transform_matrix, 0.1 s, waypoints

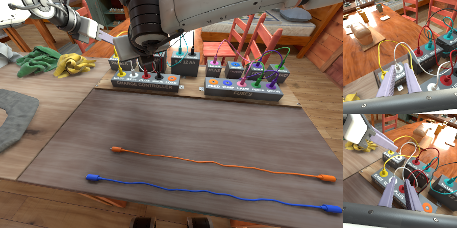R 606 118 155, 74 31 -60, 42 -91 5, 25. L 739 232 158, 70 -38 -60, -50 -86 -5, 25. Base. Head 0 49. Camera 148 0 378, 66 0 -75, 0 -100 0
right matrix: 0.525 0.419 0.741 0.606 0.287 -0.907 0.309 0.118 0.801 0.051 -0.596 0.155; gripper: 0.025
left matrix: 0.501 -0.505 0.703 0.739 -0.339 -0.862 -0.377 0.232 0.796 -0.050 -0.603 0.158; gripper: 0.025
base: 0.000 0.000 0.000
head: 0.001 0.850

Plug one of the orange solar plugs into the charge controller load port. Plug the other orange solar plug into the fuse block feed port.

right matrix: 0.566 0.536 0.627 0.571 0.480 -0.832 0.278 0.062 0.671 0.143 -0.728 0.174
left matrix: 0.534 -0.603 0.593 0.687 -0.519 -0.787 -0.333 0.225 0.668 -0.130 -0.733 0.177
base: 0.000 0.000 0.001
head: -0.001 0.845
